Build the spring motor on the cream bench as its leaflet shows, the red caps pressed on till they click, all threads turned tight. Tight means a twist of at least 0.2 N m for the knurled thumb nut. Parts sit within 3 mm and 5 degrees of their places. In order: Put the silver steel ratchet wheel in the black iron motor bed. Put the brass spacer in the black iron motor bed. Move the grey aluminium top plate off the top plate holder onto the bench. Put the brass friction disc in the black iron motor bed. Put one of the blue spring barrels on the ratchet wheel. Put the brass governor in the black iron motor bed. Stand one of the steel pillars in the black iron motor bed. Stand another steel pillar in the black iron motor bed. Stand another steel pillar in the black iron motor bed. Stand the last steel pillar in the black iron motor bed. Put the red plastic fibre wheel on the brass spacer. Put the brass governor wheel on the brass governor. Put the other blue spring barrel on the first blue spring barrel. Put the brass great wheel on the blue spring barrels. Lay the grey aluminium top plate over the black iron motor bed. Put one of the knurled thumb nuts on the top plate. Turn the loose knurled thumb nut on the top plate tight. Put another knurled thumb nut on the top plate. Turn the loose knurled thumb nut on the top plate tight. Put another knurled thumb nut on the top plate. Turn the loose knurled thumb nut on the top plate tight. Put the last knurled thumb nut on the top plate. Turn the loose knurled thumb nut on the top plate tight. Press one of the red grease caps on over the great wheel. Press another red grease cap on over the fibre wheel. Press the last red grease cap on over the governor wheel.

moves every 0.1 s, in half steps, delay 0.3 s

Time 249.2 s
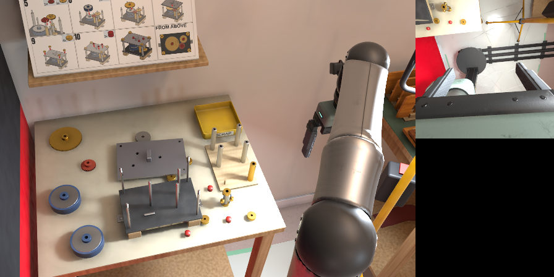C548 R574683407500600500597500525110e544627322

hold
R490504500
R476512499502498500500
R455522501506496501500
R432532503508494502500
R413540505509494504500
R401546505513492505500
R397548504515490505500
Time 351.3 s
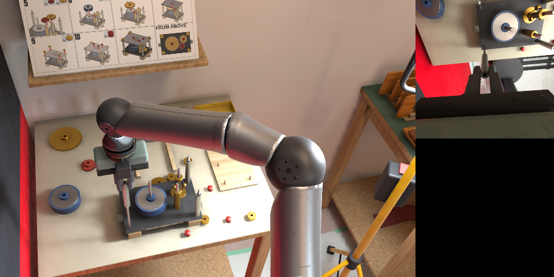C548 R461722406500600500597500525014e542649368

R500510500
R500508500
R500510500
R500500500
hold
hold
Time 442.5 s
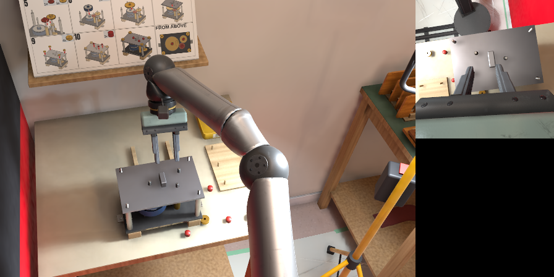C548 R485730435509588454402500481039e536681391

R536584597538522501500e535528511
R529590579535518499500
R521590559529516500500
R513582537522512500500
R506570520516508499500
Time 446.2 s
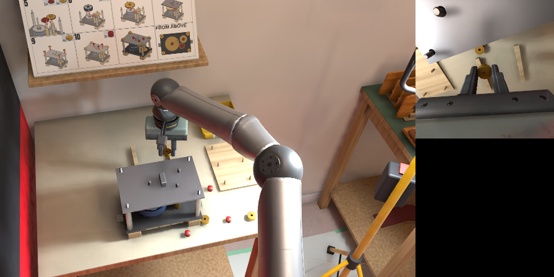C548 R480750456500600500400500498024e542679390

R433460446500490500500
R446480455500494502500
R458498465500496502500
R477514481
R493520495500498500500
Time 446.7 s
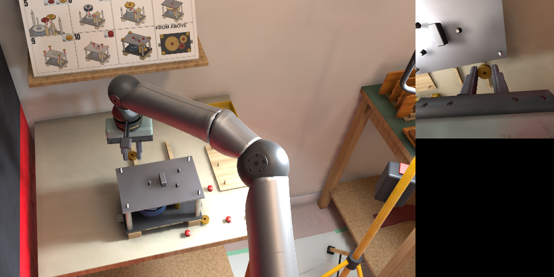C548 R461735439501600500401501486024e532670385

R500514500
hold
R500500500
hold
R500502500
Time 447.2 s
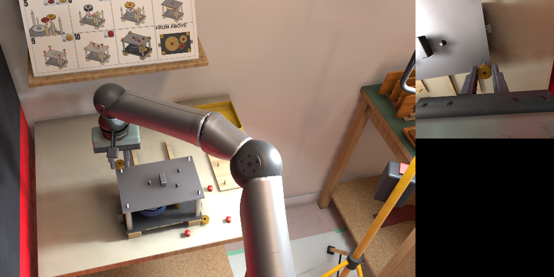C548 R453736433500600500402500482024e530670385

R500504500
R500506500
R500508500
R502508500
R502508500
R500508500
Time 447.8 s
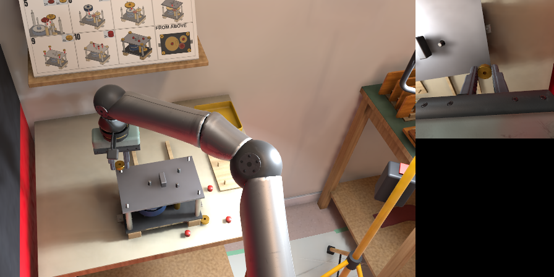C548 R453737433500600500402500482024e530670385

R500510500
R500508500
R500508500
R500508500
hold
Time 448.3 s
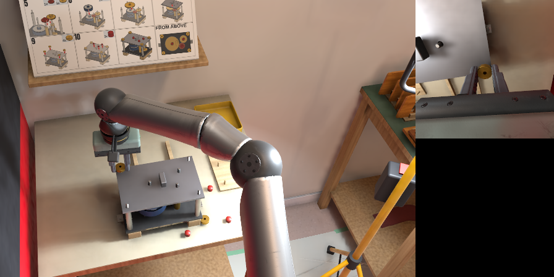C548 R453740433500600500402500482024e530671385

hold
R500502498498548500500e494498497
R500502498498594500500
R500502498500610500500
R500502498500612500500
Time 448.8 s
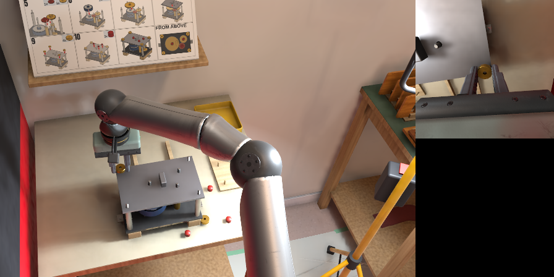C548 R453741433500600500401500487024e530672386

R500502498498612500500e486484487
R500502498498612500500
R502502498498610500500
R502502498500610500500
R502502498500612500500e483484484
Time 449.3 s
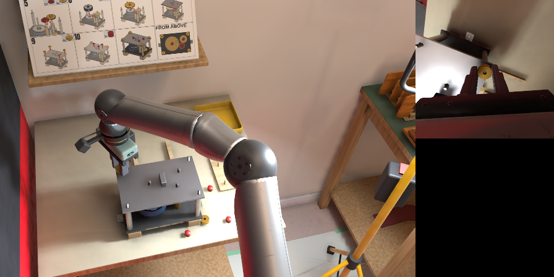C548 R453741433500600500432500573024e526667382

R502502498498612500500
R503502496498612500500
R503502496498610498500
R501502496498610500500
R501502496498612500500e482490486
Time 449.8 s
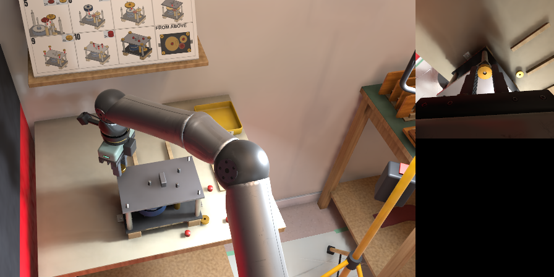C548 R453741434499600500540500591024e521662377

R501502496498612500500
R501502496498610500500
R501502496498610500500
R501500496498612500500
R501500496500612500500e482494486
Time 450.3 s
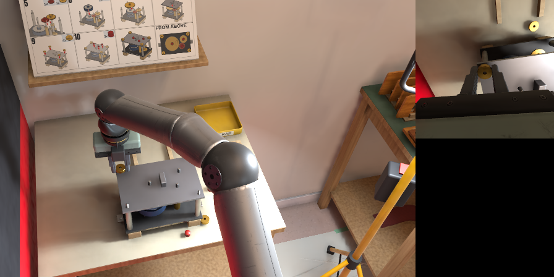C548 R453741434500600501600500509024e516658372

R499500496500610500500
R499500496500610500500
R499500496500610500500
R499500496500612502500
R498500498500612502500
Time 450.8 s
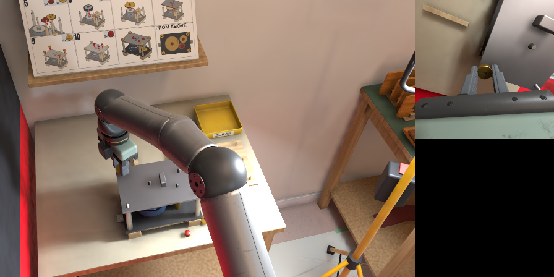C548 R454741434501600500557500418024e510656367

R498500498500612500500e482498488
R498500498500604500510
R498500498500564500500
hold
R502500502500502500500
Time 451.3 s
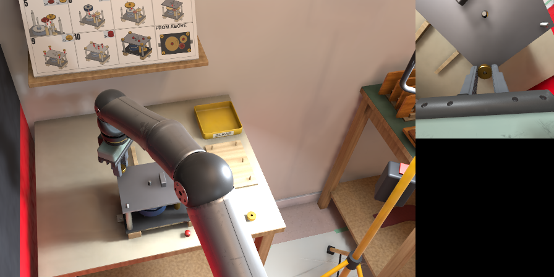C548 R454741433500600500455500411024e504655363

R502500502500492500500
R500500500500452500500
R500500500500408500500
R500500500500390500500
R500502500500388500500
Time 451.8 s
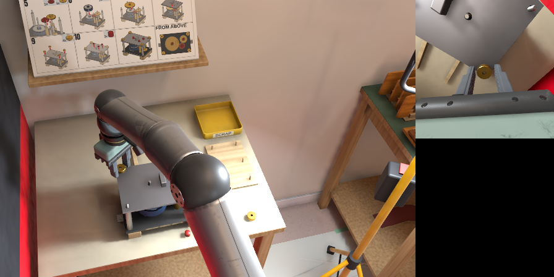C548 R453741433500600500446500416034e502655362

R500502500500388500500e527504520
R500500500500388500500
R500498500498388500500
R498500498498388500500
R500500500500390500500
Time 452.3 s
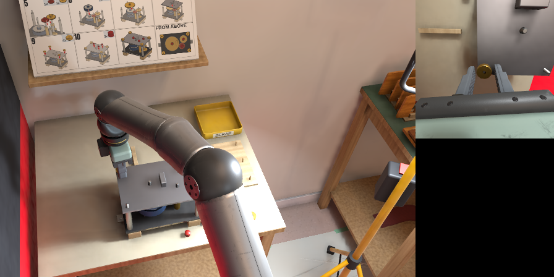C548 R453741433500600500546500411034e508656366

R502500500500390500500e525508519
R500500500500388500500
R500500502500388500500
R498500500500388500500
R500502500500388500500
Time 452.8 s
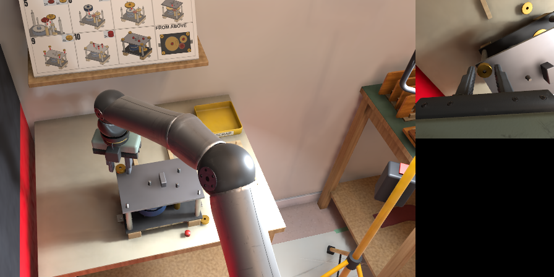C548 R453741433500600500600500499034e514657371

R502502500500388500500e524516521
R500498500500388500500
R500500500500390500500
R500500498500388500500
R500500500500388498500e518520520
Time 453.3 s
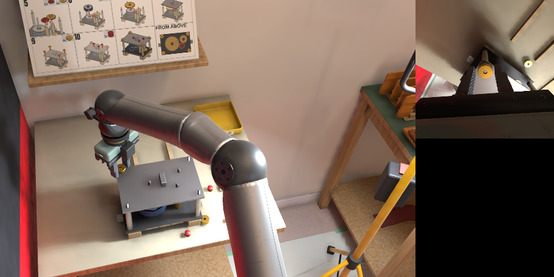C548 R453741433500600500547500588034e520661376

R500500500500388498500
R500502500500388500500
R500500500500390500500
R500500500500390500500e517524520
R500500500500388500500
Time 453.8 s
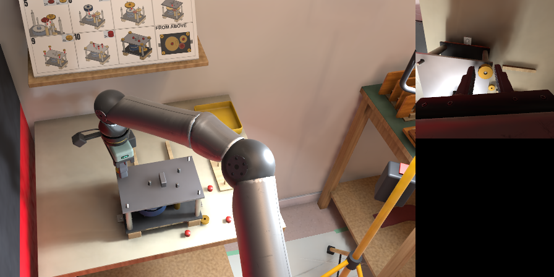C548 R453741433500600500444500583034e525665381

R500502500498386500500
R498500500500396500466
R500500500500438500500
R502500500500480500500
hold
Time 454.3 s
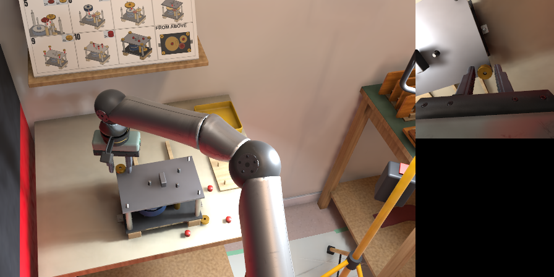C548 R453741433500600500400500490034e529671385

R500500500500500500500
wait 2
R500500500500548500500e496496497
R500500500500596500500
R500500500500610500500
R500500500500612500500
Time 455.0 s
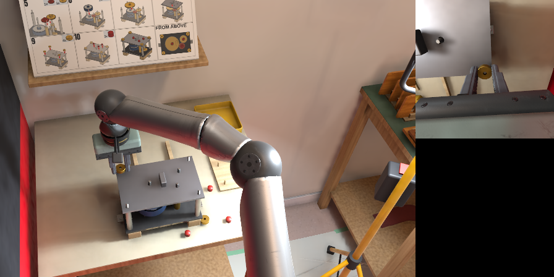C548 R453741433500600500403500477024e530672386

R500500500500612500500e487480485
R500500498500612500500
R502500498500612500500
R502500498500612500500
R502500498500612500500e485484485
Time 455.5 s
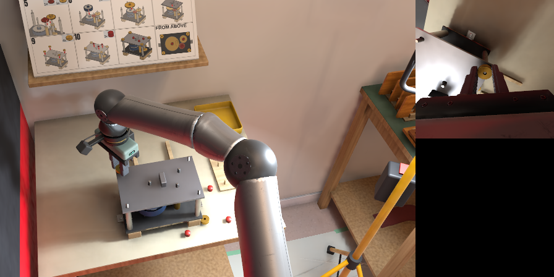C548 R453741433500600500426500567024e526667382

R502500498500612498500
R503500496500612500500
R503500496500612500500
R503500496498612498500
R503500496498612500500e482492486
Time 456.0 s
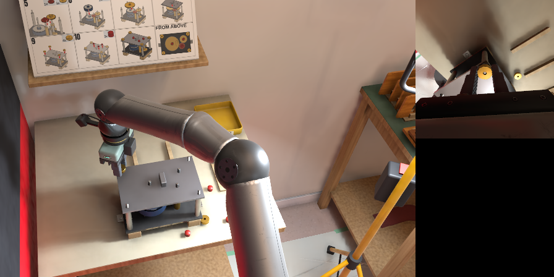C548 R453741434500600500535500594024e522662377

R501500496498612500500
R501500496498612500500
R501500494498612500500
R501500496498612500500
R501500496500612500500e482492486
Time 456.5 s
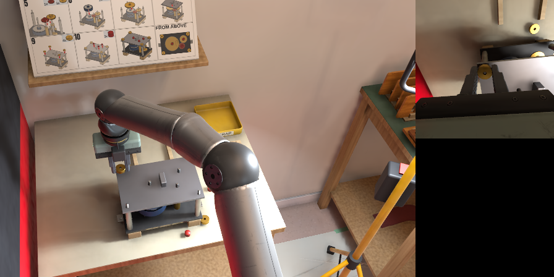C548 R453741434500600500599500513024e516659372

R499500496500612500500
R499500496500610500500
R499500496500612500500
R499500496500612502500
R498498498500612500500
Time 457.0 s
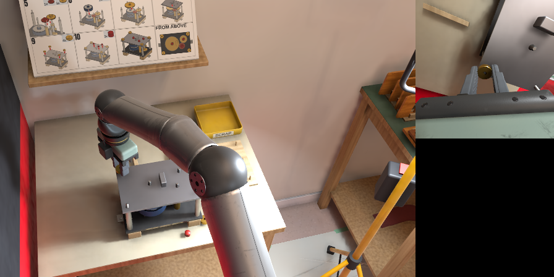C548 R454741434500600500566500425024e510656368

R498498498500612500500e482498488
R498498498500604500510
R498498498500564500500
hold
R500502500500502500500
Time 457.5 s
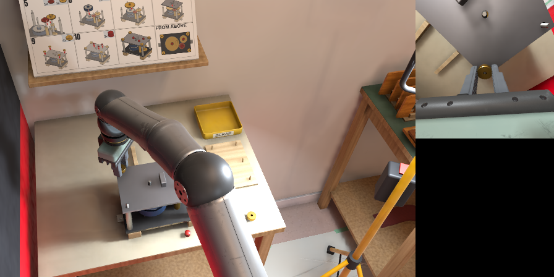C548 R454741433500600500456500410024e504655363

R502502502500492500500
R500500500500452500500
R500500500500410500500
R500500500500390500500
R500500500500388500500
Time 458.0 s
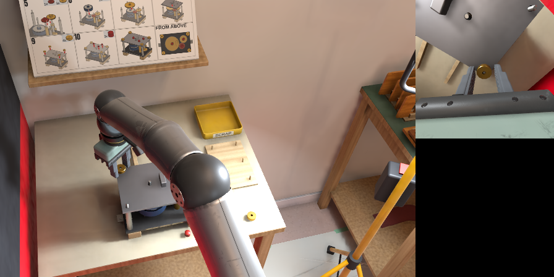C548 R453741433500600500446500416034e503655362

R500500500500388500500e527506520
R500500500498388500500
R502500500498388500500
R498500500500388500500
R500500500500388500500
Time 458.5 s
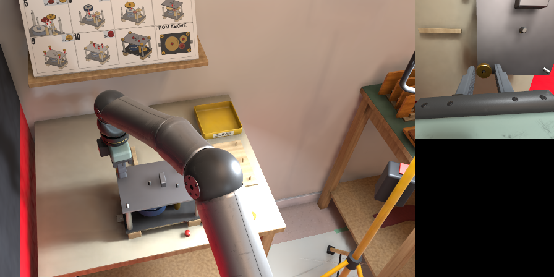C548 R453741433500600500546500411034e508656366

R500500500500388500500
R500500500500388500500e527510520
R500500500500388500500
R502500500500388500500
R500502498500388500500
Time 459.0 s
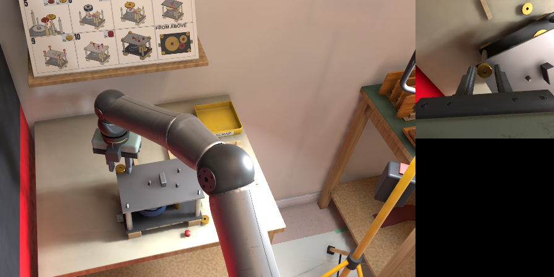C548 R453741433500600500599500488034e514657370

R498502500498388500500
R500500500498388500500e520518522
R500500500500388500500
R500500500500390500500
R498500500500390500500
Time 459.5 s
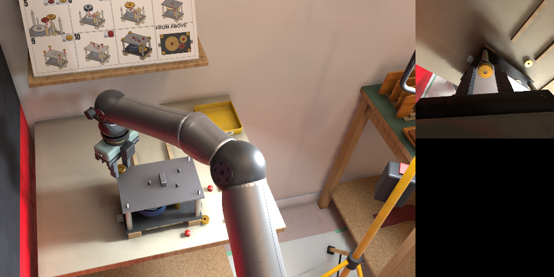C548 R453741433500600500547500588034e520661375

R500500500500388500500e523520519
R502500500500388500500
R502502502500388500500
R498500500500388500500
R500500500500388500500e517522518
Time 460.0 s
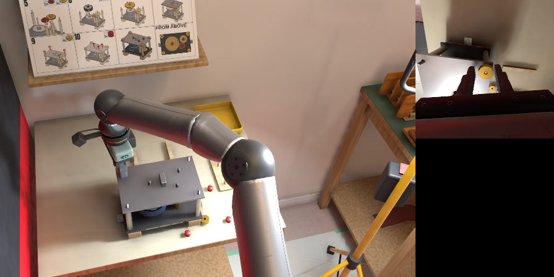C548 R453741433500600500444500583034e525665381

R500500500500388500500
R500500500500396500466
R500500498500436500500
R500500500500478500500
hold
